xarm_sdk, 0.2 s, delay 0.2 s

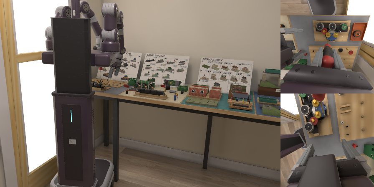R 367 -147 113, 9 29 -95, 96 -28 0, 94. L 409 -35 198, -1 1 -100, 46 89 0, 30. Base. Camera -1618 -545 507, 96 8 -26, 9 -100 3
right.set_servo_cartesian([367.3, -146.9, 112.9, 179.8, -17.6, 73.5])
right.set_gripper_position(849)
left.set_servo_cartesian([409.3, -34.5, 198.0, -180.0, -0.7, 152.8])
left.set_gripper_position(270)
base.move(0.0, 0.0, 0.0)

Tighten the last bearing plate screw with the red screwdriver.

right.set_servo_cartesian([367.7, -147.0, 112.8, 179.8, -17.6, 73.5])
right.set_gripper_position(850)
left.set_servo_cartesian([408.2, -35.7, 195.1, -179.7, -0.3, 97.4])
left.set_gripper_position(186)
